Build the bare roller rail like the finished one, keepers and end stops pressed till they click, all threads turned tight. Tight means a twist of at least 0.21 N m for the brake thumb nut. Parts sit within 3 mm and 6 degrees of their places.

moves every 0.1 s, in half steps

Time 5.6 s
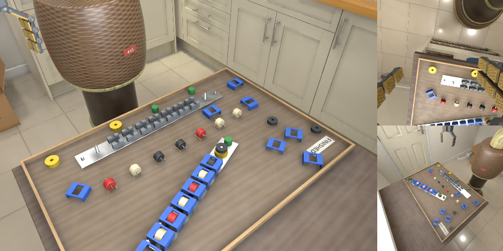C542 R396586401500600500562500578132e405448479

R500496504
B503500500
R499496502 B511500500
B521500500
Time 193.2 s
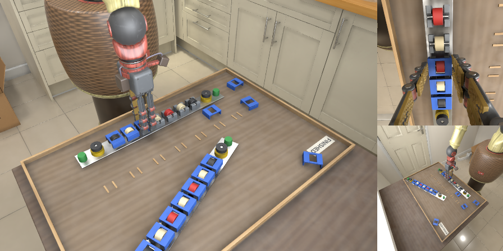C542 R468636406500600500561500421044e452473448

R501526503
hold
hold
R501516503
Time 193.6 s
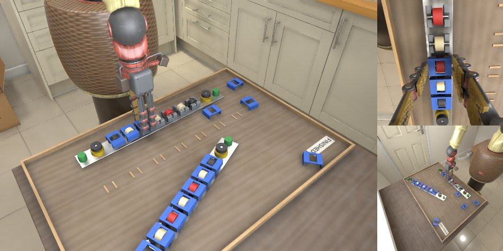C542 R468636406500600500561500421044e452473448

R501506503
R501498503
R500492504
R501490503
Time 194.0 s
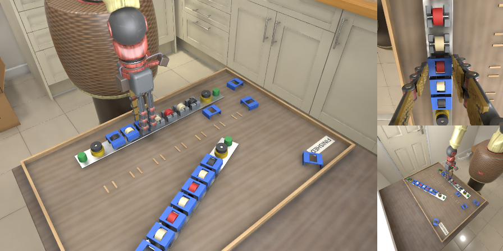C542 R468636406500600500561500421044e452473449

hold
hold
R501490503498500499510
R501490503498500499509
hold
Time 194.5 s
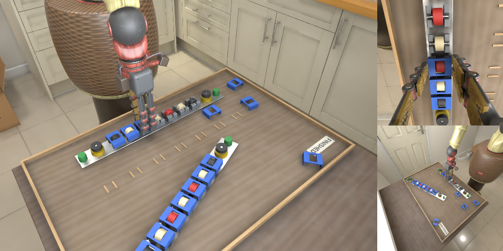C542 R468636406500600500561500421045e451472449

hold
R498496504
hold
R499490502
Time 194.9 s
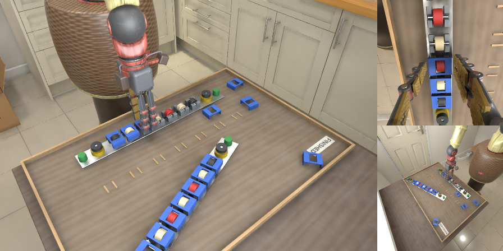C542 R468635406500600499561500421053e451472449

R499474502
R508466506500492500506
R521474512500478500500
R540486519500460500500
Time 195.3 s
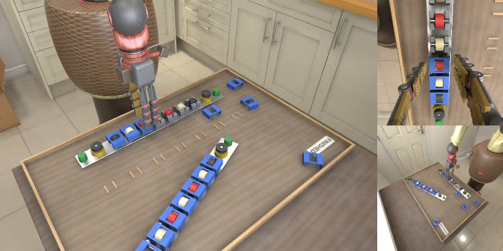C542 R470630407500600499567499426053e451468452

R561490525500444500500
R580492531500430500500
R595494538500418500500
R602496542501412498500
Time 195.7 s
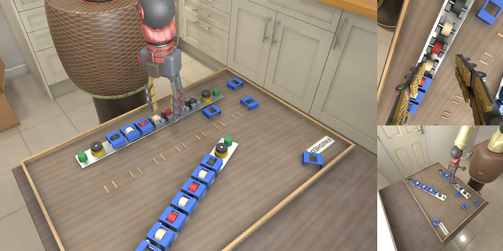C542 R486629413500600499595500468059e461468457

R605496541501412498500
R597500539501416498500
R587506535501422498500
R572508530501432498500
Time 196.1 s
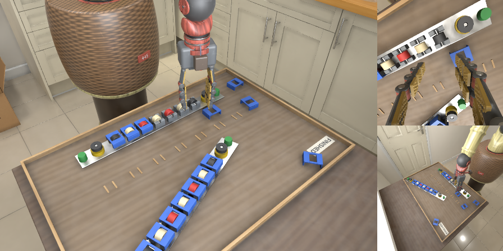C542 R508630421499600499595501530059e473470462

R554506521501446498500
R535504514501462498500
R520506509501478498500
R508506506501490498500
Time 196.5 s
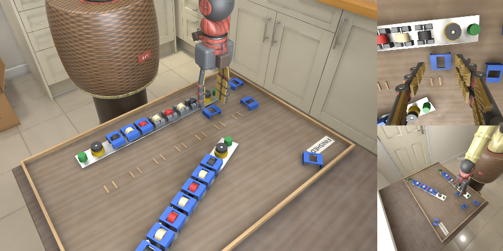C542 R517632425500600500582501558059e479473464

hold
hold
R498498499
R498498499500500500500
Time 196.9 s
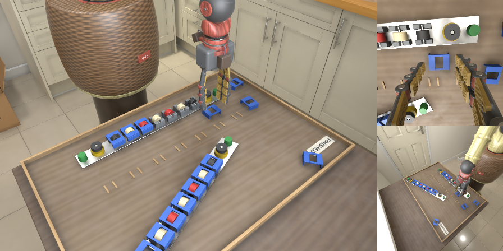C542 R518632425500600500581500559059e479473464

hold
hold
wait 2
R496496500
hold
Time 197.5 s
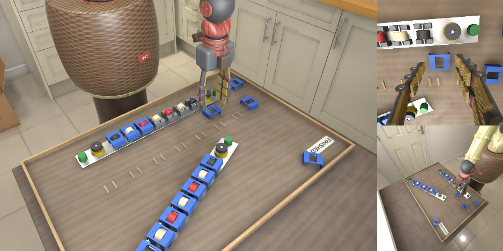C542 R518632425500600500581500559059e479473463

hold
R497498501
hold
R497500501
R497508501
R496520500
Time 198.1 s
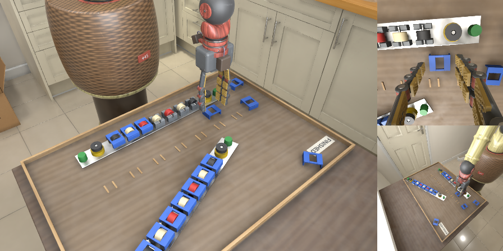C542 R517633425500600500581500559059e479474463

R496524500
R498522499500500500460
R500514500500500500460
R497508501500500500460
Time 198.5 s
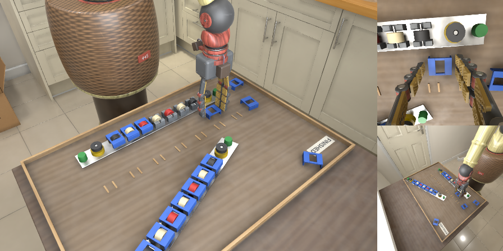C542 R517639425499600500581500559058e481478461

R497502501
R497498501499500497460
R497496501499500497460
R497496501500500500490
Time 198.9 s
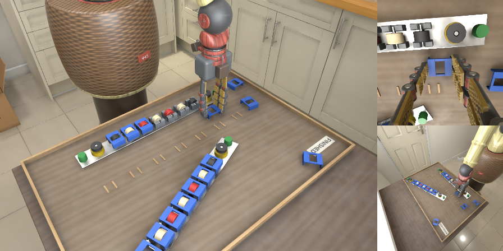C542 R517639425500600500581500559044e481478461

R500498500500500500490
R500498500500500500490
hold
hold
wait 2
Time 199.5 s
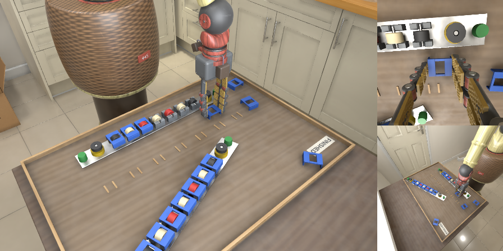C542 R517639425500600500581500559044e481478461

R497472501
R496450500500502500500
R482448496500518500500
R464464492500538500500
